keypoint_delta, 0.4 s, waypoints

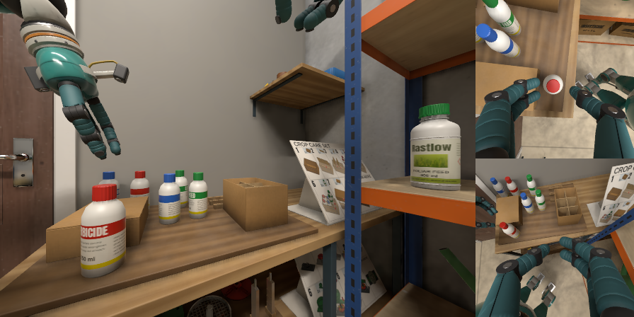R 71 -176 188, -20 78 60, 95 0 31, 15, tips 0 -16 145, 12 16 147, -12 16 147. L -229 -19 268, 31 94 16, 47 -1 -88, 45, tips 0 32 146, 12 -31 147, -12 -31 147. Base. Head 23 0. Camera 197, 0 0 100, 100 0 0

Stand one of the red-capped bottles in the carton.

R500500501496501498505501500t500500500i500500500m500500500 L495570506499500486507500500t500500500i500500500m500501500 B500500500
